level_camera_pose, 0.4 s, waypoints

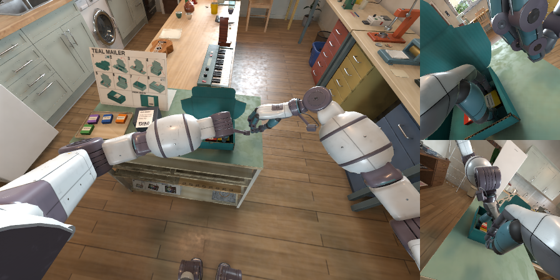R 200 574 459, -25 97 6, -93 -26 24, 0, tips 21 50 153, 30 65 155, 6 63 154. L 71 680 499, 0 100 0, -7 0 -100, 41, tips 21 -28 153, 31 -89 155, 6 -89 154. Base. Head 8 55. Camera 1504, 0 82 57, 100 0 0
R550643365475597506407474524000t500500500i500500500m500500500 L518670375500600500493500400041t500500500i500500500m500500500 B500500500 E500500

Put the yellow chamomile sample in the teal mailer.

R550644365t501503499i500498499m500500499 L517670375500600500493500400044t500502500i500498500m500498500 E500499
